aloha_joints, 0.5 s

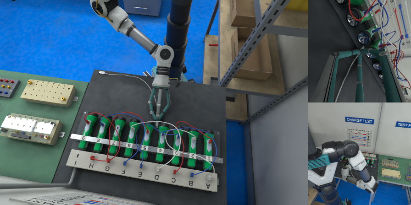R joints -24 23 -29 101 -57 -58 156, 418 -305 815, 73 -43 -53, -21 -88 42, 2, tips 0 -7 199, 8 4 200, -6 3 200. Torso joints 518. Base. Camera 668 -429 1594, -39 16 -91, 40 92 0
[-0.411, 0.407, -0.509, 1.768, -1.002, -1.010, 2.717, 0.01, 0.000, -0.007, 0.199, 0.008, 0.004, 0.200, -0.006, 0.003, 0.200, 0.518, 0.000, 0.000, 0.000]

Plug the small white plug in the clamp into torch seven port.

[-0.460, 0.401, -0.513, 1.857, -1.006, -1.051, 2.673, 0.00, 0.000, 0.001, 0.197, -0.004, -0.003, 0.195, 0.005, -0.003, 0.196, 0.518, 0.000, 0.000, 0.000]
